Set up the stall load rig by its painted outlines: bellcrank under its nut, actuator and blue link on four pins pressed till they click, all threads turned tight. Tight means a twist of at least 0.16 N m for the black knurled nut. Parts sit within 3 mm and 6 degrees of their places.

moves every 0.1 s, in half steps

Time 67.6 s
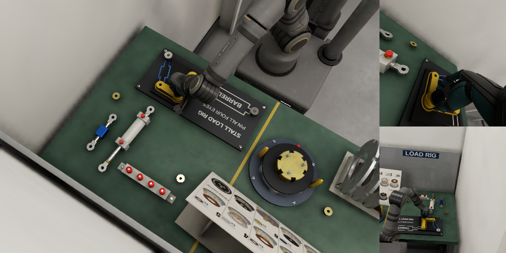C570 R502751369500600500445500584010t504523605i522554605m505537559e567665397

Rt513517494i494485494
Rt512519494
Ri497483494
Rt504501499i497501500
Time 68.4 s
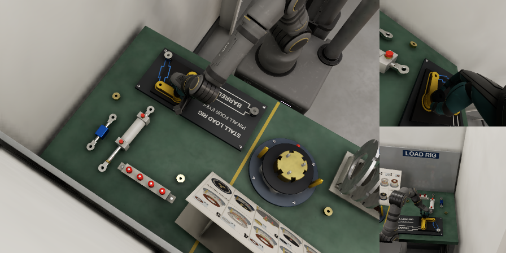C570 R502751369500600500445500584020t512517605i513562605m505537559e566665397

Rt485504500i514496500
Rt485508500i515493500
Rt491509500i509492500
Rt502512499i500489498
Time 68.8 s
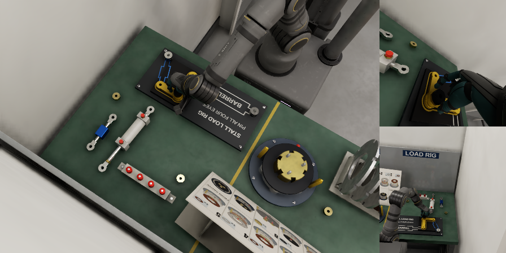C570 R502751369500600500445500584009t497524605i529554606m505537559e566665397

Rt510516499i492485496
Rt513517498i490484495
Rt515511499i492488496
hold
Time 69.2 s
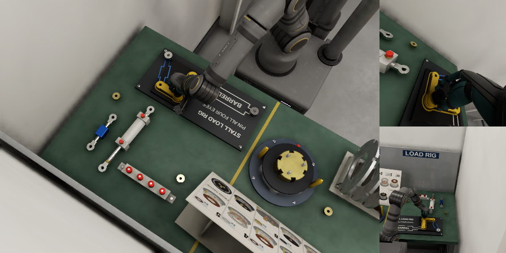C570 R502751369500600500445500584007t500525605i525552606m505537559e566665397

Rt515512497i494487494
Rt514514496i493487494
Rt514516495
Rt513517495i493486494
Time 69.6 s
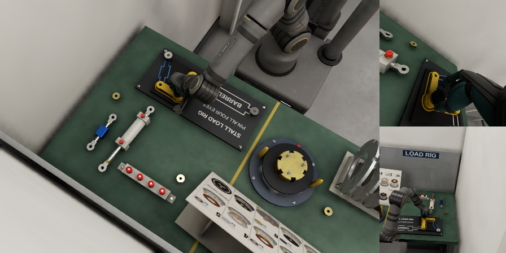C570 R502751369500600500445500584012t506521605i520555606m505537559e566665397

Rt512519494
hold
Rt509520494i499483495
R498500499t503499499i498502500
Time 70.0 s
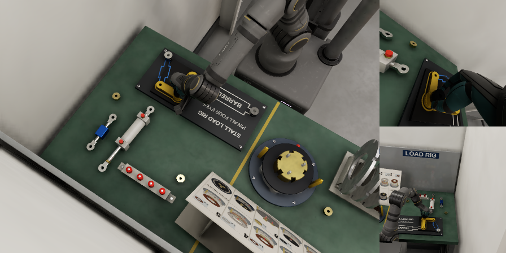C570 R502751369500600500445500584014t514521605i513557605m505537559e567665397

Rt502496499i498505500
Rt500496500
Rt494498500i505503500
Rt487502500i512498500
